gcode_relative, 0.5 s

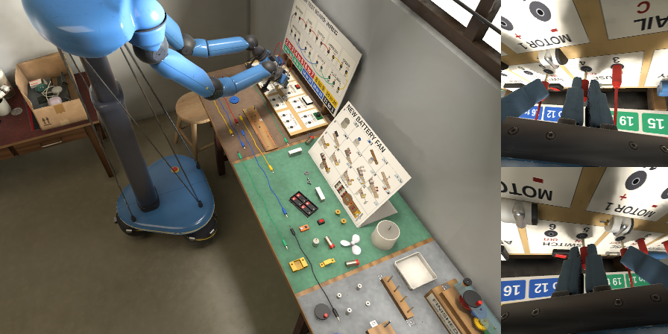R 712 3 66, 57 30 -77, -47 88 0, 10. L 712 83 66, 56 -31 -77, 47 88 -1, 10. Base. Camera -24 -1325 1339, 23 56 -80, 93 -38 0

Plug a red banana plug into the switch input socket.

T1 G91 G1 X-0.9 Y-0.4 Z-11.8 A0.0 B0.0 C0.0 S0.4
T2 G91 G1 X-0.4 Y-0.1 Z-12.3 A0.0 B0.0 C0.0 S0.3
